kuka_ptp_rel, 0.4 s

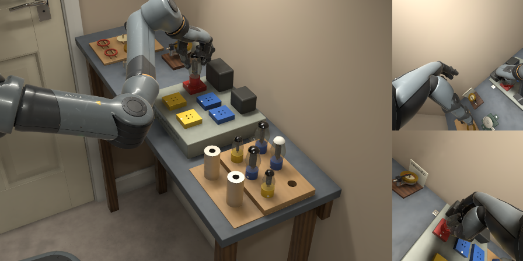R joints 65 25 -59 92 35 -80 61, 635 70 121, 3 2 -100, 98 20 3, 28, tips 16 25 123, 26 70 125, 6 69 125, -14 43 56. L joints 94 81 -57 89 -91 86 -149, 576 230 398, 0 0 -100, -100 0 0, 96, tips 17 13 122, 29 -106 123, 6 -107 125, -18 -107 121. Torso joints 660. Camera 171 -1111 898, 29 72 -63, 93 -37 0

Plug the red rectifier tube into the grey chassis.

R: PTP_REL {A1 -1.40, A2 -0.89, A3 -1.36, A4 -1.88, A5 -1.59, A6 2.05, A7 0.43}
R: GRIP(13.6)
L: PTP_REL {A1 -0.17, A2 -0.54, A3 -0.24, A4 -0.96, A5 -0.15, A6 -0.25, A7 -0.52}
